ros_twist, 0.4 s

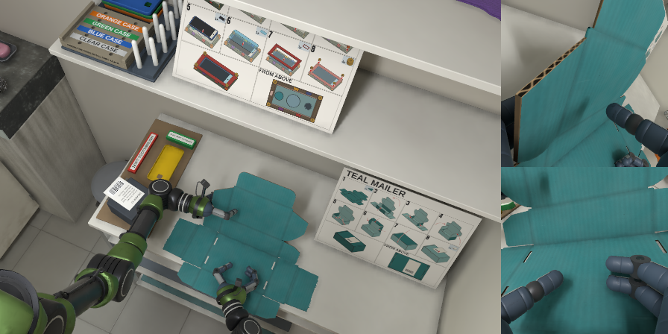R 508 -6 21, 93 15 -35, 12 -99 -10, 43, tips 0 -31 129, 12 30 130, -12 30 131. L 649 81 114, 50 -75 -43, -51 -66 56, 45, tips 0 31 130, 12 -30 131, -12 -33 132. Base. Camera 100 -142 1407, 48 15 -87, 39 -92 5

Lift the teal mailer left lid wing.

right_twist: {linear: {x: 0.000, y: 0.000, z: 0.000}, angular: {x: 0.00, y: 0.00, z: 0.00}}
right_gripper: {position: 0.044}
right_thumb: {thumb_x: 0.000, thumb_y: 0.000, thumb_z: 0.000}
right_index: {index_x: 0.000, index_y: 0.000, index_z: 0.000}
right_middle: {middle_x: 0.000, middle_y: 0.002, middle_z: -0.003}
left_twist: {linear: {x: -0.168, y: 0.000, z: 0.017}, angular: {x: 0.51, y: -0.49, z: -0.26}}
left_gripper: {position: 0.043}
left_thumb: {thumb_x: 0.000, thumb_y: 0.000, thumb_z: 0.000}
left_index: {index_x: 0.000, index_y: 0.000, index_z: 0.000}
left_middle: {middle_x: 0.000, middle_y: 0.006, middle_z: -0.003}
cmd_vel: {linear: {x: 0.000, y: 0.000}, angular: {z: 0.000}}
